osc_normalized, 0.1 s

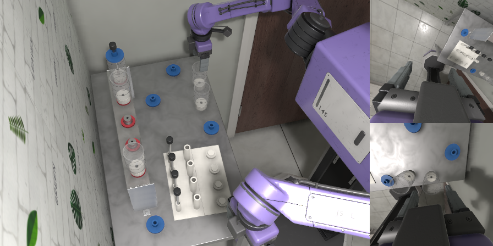R 241 -529 903, 0 0 -100, -18 -98 0, 70. L 494 143 1184, 0 0 -100, 0 -100 0, 94. Base. Camera 719 317 2020, -24 -48 -85, -90 44 0

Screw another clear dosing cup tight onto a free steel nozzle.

[0.000, 0.000, -0.048, -0.005, 0.003, -0.007, -0.48, 0.000, 0.000, 0.000, 0.000, 0.000, 0.000, -1.00, 0.000, 0.000, 0.000]
